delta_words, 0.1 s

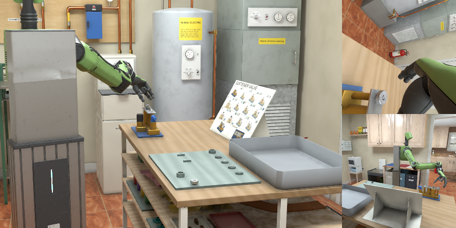R -127 414 2675, 55 80 -23, 36 2 93, 96, tips 15 -9 124, 23 104 125, 6 104 125, -10 40 66. Base. Camera 1401, 0 18 98, 100 0 0

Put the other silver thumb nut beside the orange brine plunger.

R right 28 up 26 near 1 tipnear 4 cw 3 tipleft 2 close 24t500515500i500487500m500487500r500500499 B500500500
